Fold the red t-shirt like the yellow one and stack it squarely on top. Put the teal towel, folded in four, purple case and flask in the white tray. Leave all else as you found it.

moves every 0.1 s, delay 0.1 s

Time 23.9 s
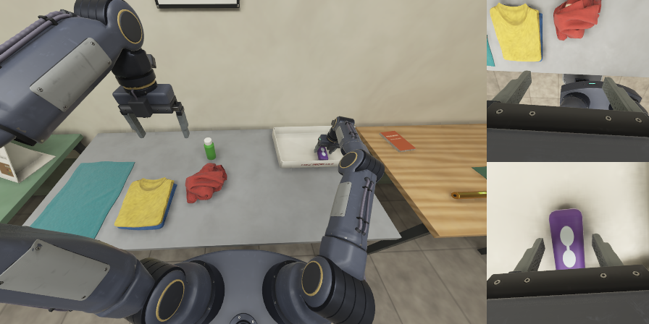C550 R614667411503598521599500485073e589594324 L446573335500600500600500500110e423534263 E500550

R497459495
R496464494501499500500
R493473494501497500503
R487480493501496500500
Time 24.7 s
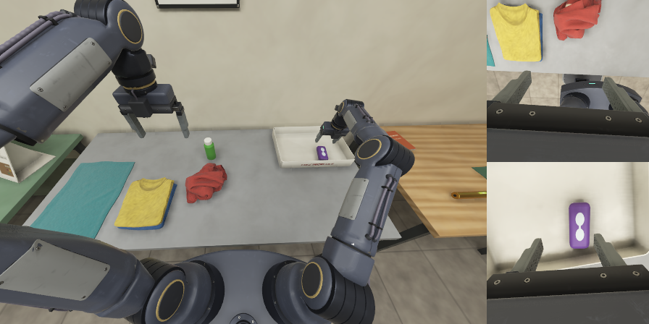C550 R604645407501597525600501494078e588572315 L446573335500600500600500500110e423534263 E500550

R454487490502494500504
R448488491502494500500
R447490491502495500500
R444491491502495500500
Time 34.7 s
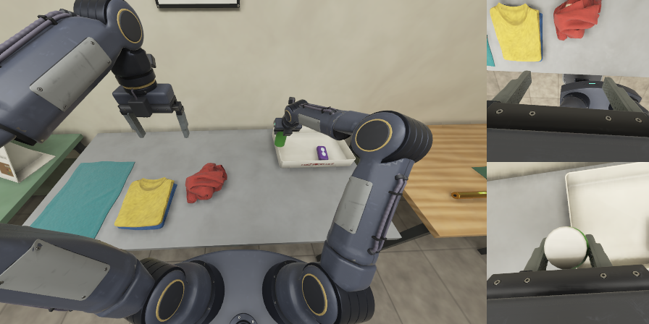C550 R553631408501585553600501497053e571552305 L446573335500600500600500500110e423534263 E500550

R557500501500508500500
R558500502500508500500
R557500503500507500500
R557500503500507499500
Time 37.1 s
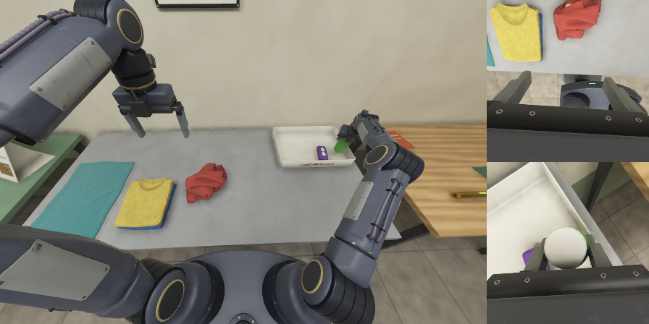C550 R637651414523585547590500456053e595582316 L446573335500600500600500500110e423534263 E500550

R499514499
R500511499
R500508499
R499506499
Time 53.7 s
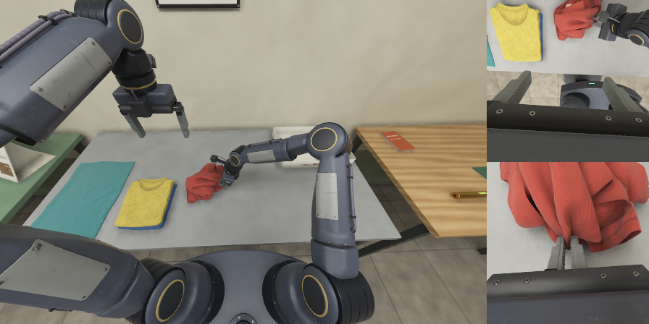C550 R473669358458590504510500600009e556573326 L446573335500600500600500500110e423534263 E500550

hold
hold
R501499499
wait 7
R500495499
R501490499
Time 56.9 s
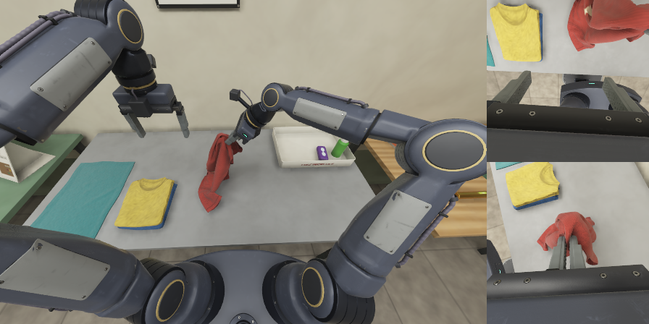C550 R487595356437576515522499597005e582547293 L446573336500600500600500500110e423534263 E500550

R510459499501504507500
R508461500502504507500
R507459500502504507500
R507460500502504507500
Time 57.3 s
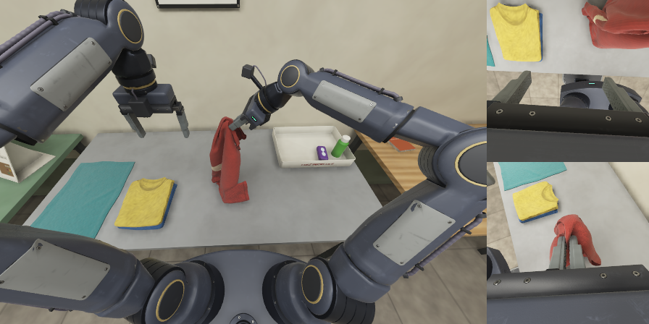C550 R491578356431569520528500596005e584544285 L446573336500600500600500500110e423534263 E500550

R507458500503504507500
R506458500503504507500
R506459501503505507500
R505459500503505508500
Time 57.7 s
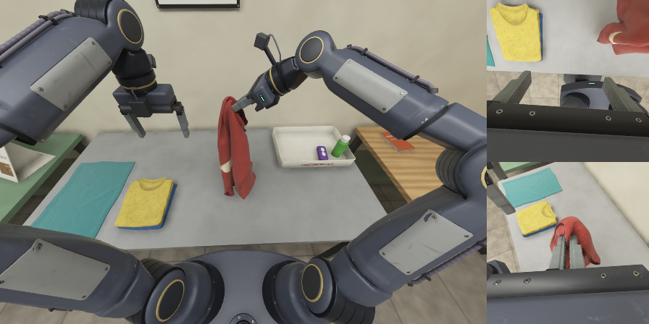C550 R494561357426561527533499594005e584542280 L446573336500600500600500500110e423534263 E500550

R505458500503504508500
R505458500503504507500
R504463500502504506500
R503468500502504506500
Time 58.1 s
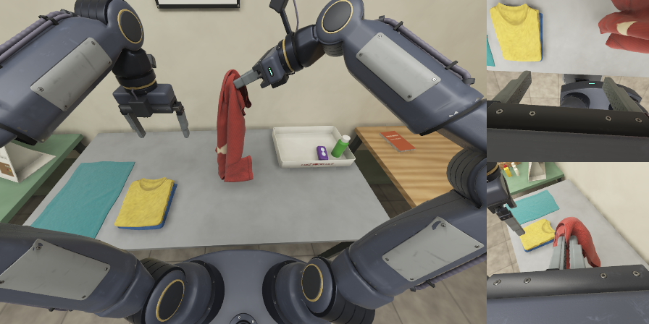C550 R496544358422552534540499592005e583540277 L446573336500600500600500500110e423534263 E500550

R503477500
R502485499501501503500
R500493499
R500497499501501501500
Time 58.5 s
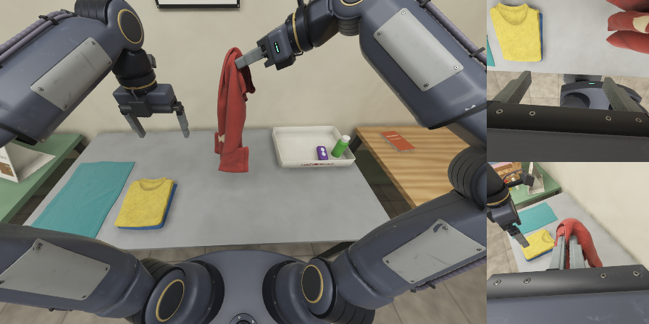C550 R497535358420547537542500591005e583540276 L446573336500600500600500500110e423534263 E500550

hold
hold
hold
hold
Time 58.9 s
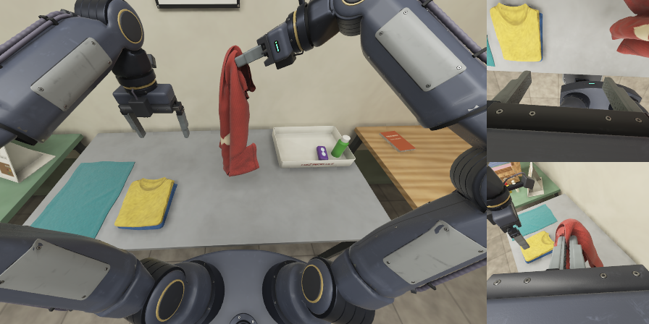C550 R497535358420547538543500590005e583540276 L446573336500600500600500500110e423534263 E500550

hold
hold
hold
hold
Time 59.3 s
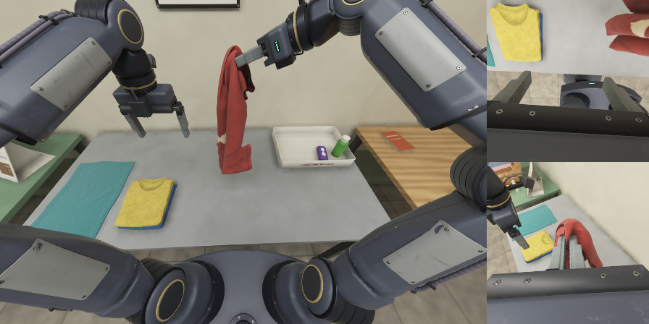C550 R497535358420547538543500590005e583540276 L446573336500600500600500500110e423534263 E500550

hold
hold
hold
hold
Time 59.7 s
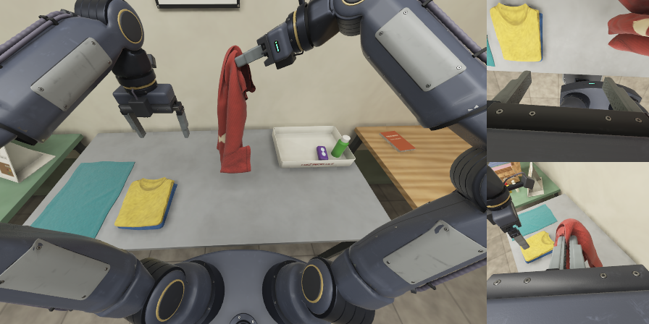C550 R497535358420547538543500590005e583540276 L446573336500600500600500500110e423534263 E500550

hold
hold
hold
hold
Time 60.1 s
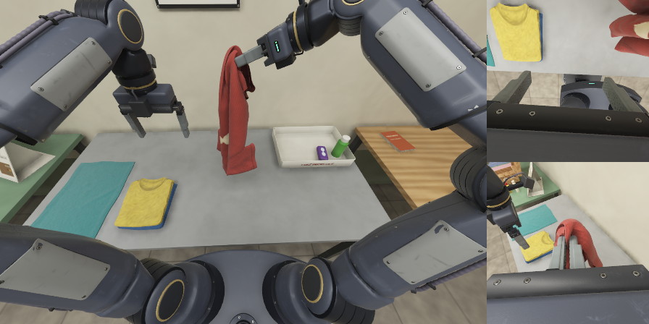C550 R497535358420547538543500590005e583540276 L446573336500600500600500500110e423534263 E500550

hold
hold
hold
hold
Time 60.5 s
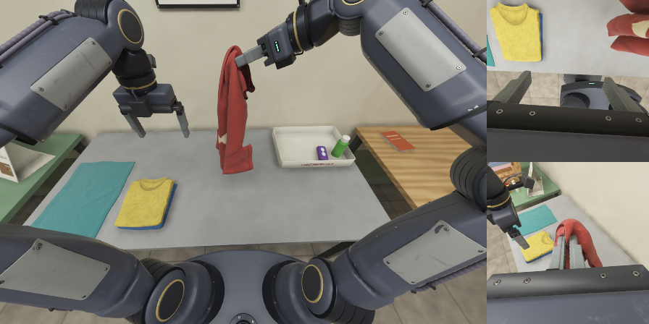C550 R497535358420547538543500590005e583540276 L446573336500600500600500500110e423534263 E500550

hold
hold
hold
hold
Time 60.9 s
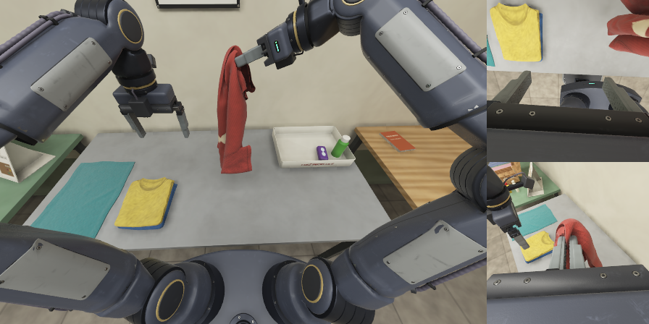C550 R497535358420547538543500590005e583540276 L446573336500600500600500500110e423534263 E500550

hold
hold
hold
hold
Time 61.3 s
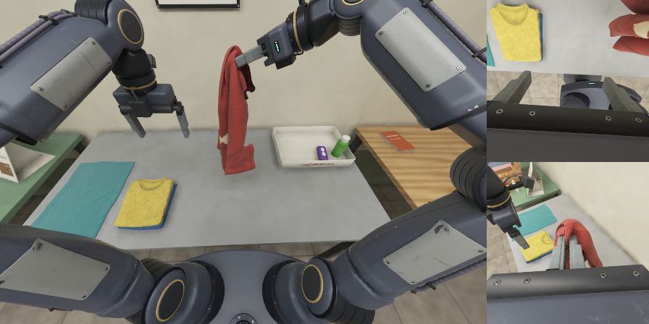C550 R497535358420547538543500590005e583540276 L446573336500600500600500500110e423534263 E500550

hold
hold
hold
hold
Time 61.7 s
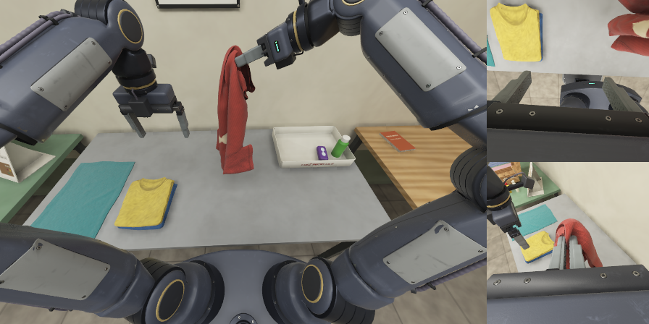C550 R497535358420547538543500590005e583540276 L446573336500600500600500500110e423534263 E500550

hold
hold
hold
hold
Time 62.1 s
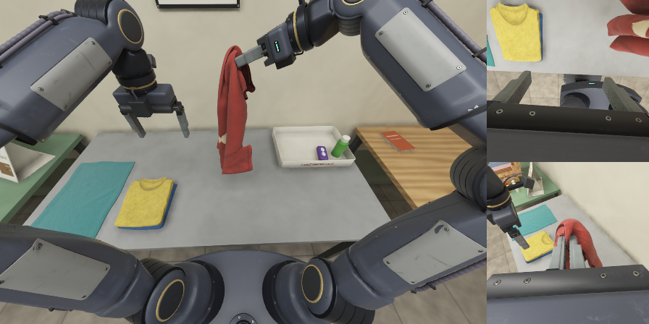C550 R497535358420547538543500590005e583540276 L446573336500600500600500500110e423534263 E500550

hold
hold
hold
hold
hold
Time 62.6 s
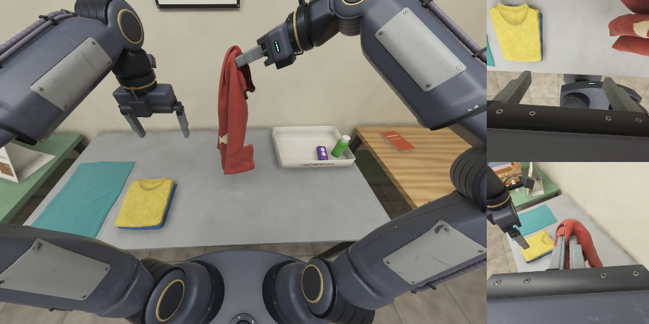C550 R497535358420547538543500590005e583540276 L446573336500600500600500500110e423534263 E500550

hold
hold
hold
hold
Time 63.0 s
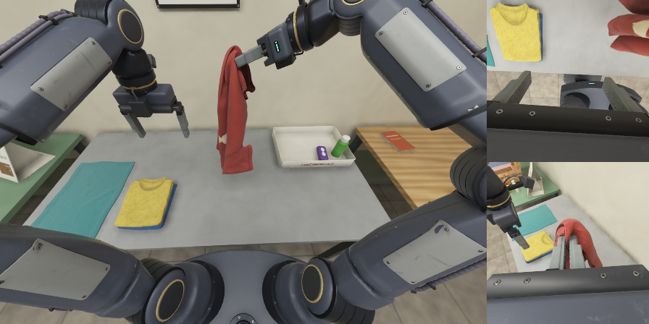C550 R497535358420547538543500590005e583540276 L446573336500600500600500500110e423534263 E500550

hold
R500500498498501500500 L499499499500499499500
R500502499497502499500 L499499499500497498500
R501505499494505497500 L497499499501494497500
R502508499490507496500 L496498499501492495500
R502509498488509495500 L495497499501490493500
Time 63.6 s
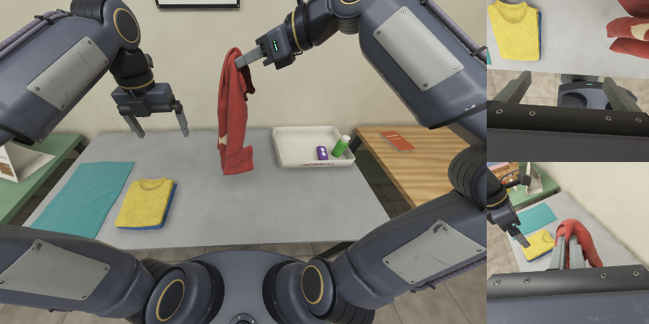C550 R497537358424552538547505588005e581540277 L445573336504600501600496506110e423535262 E500550

R502510499487510495500 L495497499502488492500
R502511499486510494500 L494497499502487492500
R502511498486510494500 L495497499501488492500
R502511498485511494500 L496497500501488492500
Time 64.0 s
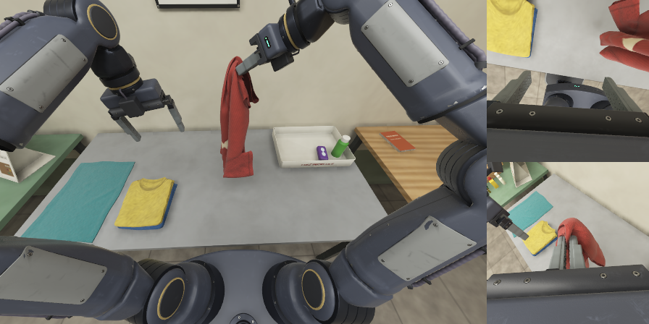C550 R498542358433565537560517578005e577539280 L443572336514599504596485522110e422535259 E500550

R502510498485511494500 L496496500502487492500
R502510497485510494500 L497496500502487492500
R502509497486510494500 L497496500502488492500
R503509497486510494500 L498496500501488492500
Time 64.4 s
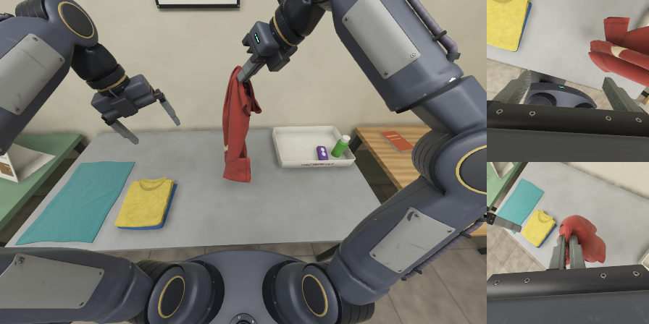C550 R499546357445578530573527563005e571540286 L442571336525596510588473539110e421535255 E500550

R502508497486510494500 L498496500501488492500
R502507497486510494500 L499496500501487493500
R502506496486511495500 L500496500501487492497
R502506497487512497500 L501496499500489492500
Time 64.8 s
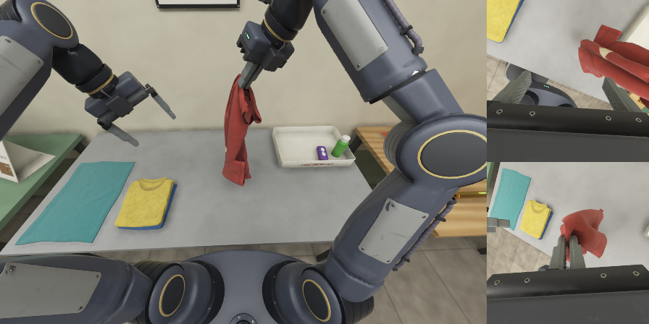C550 R500550357456587520583531545005e564541292 L441569337533593517576463554110e420535251 E500550

R502505498488513499500 L502496499499489492493
R501504498489514501500 L503496499496490492500
R501504498491515502500 L503496499494491492495
R500504498491516503500 L503496499494491491500
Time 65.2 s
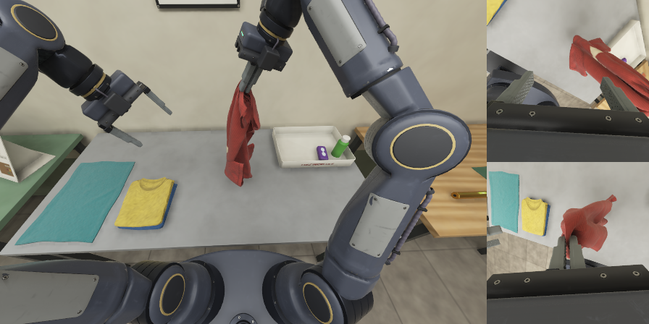C550 R500552356460591513590537522005e561542294 L441568337541589519562457566098e420535250 E500550

R501504497491517504500 L503495498494491491495
R501503497492516504500e506500500 L503495498494491492500
R501503498492516503500 L504496498494491492495
R501503498491516503500 L504496499494491491500
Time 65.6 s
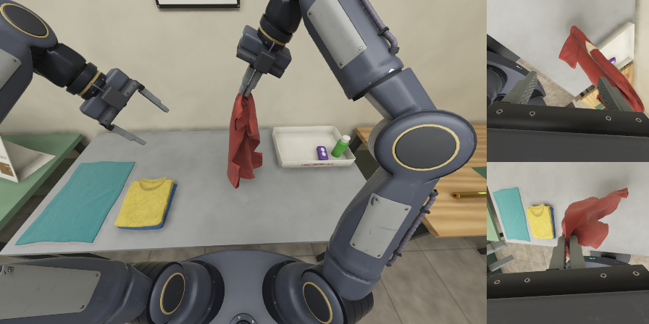C550 R500554356458590512590542495005e563542294 L442566337550585517546457578088e420535251 E500550

R500503498491517503500 L504495499494491491496
R500503497491517503500 L505495499494490491500
R500503497492516503500 L505495498494490491495
R501502497492516504500 L505495498494491491500
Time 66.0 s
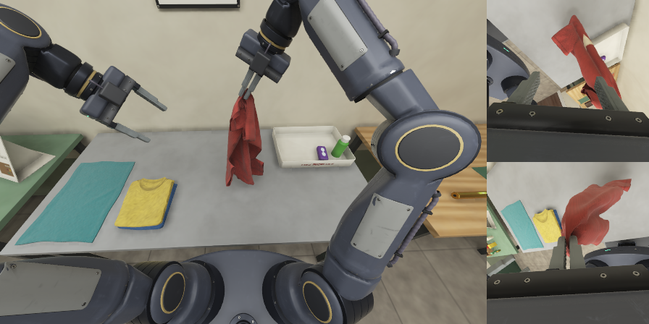C550 R500556355457590510584543468005e564541293 L444565337558579517529460587079e421535250 E500550

R501502498491516504500 L506495499494491492495
R501502498491516503500 L507495500494491492500
R500502498491516503500 L507495500494491491495
R500501497492517503500 L507495499494491491500
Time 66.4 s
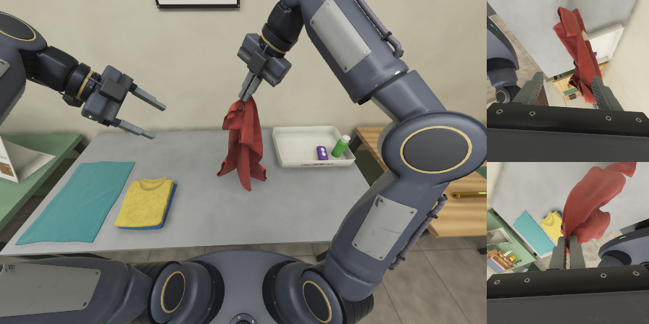C550 R500557355455589509572542444005e565540291 L446563337565573519512465593069e421535250 E500550

R500501497492516503500 L507495498495491492496
R500501497492516503500 L508495499495491492500
R500501497491516503500 L508495500494491491495
R501501497491516503500 L508495500494491491500
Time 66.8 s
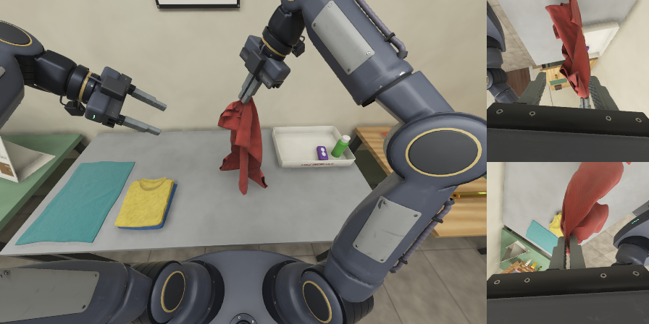C550 R500558354453588509554536424005e566540289 L449561337571566522496473596060e421535248 E500550

R501500497491516504500 L509495499494491491496
R501500497493515503500 L509495499495492492500
R500499498494512502500 L508496499495493494500
R500499498495509502500 L506497499497495496500
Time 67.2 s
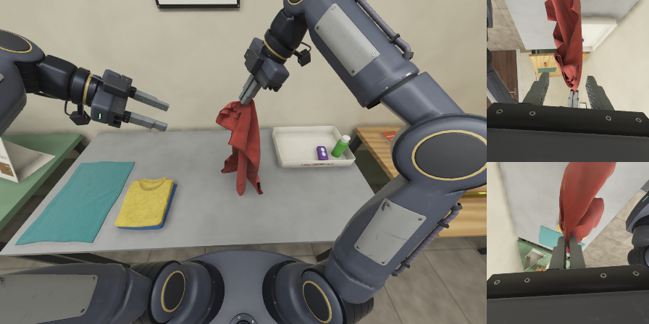C550 R500558353452587509534528410005e566539287 L453559338576559526481483597056e421535245 E500550

R500499498497506501500 L504498499498497497500
hold
L501499499
hold
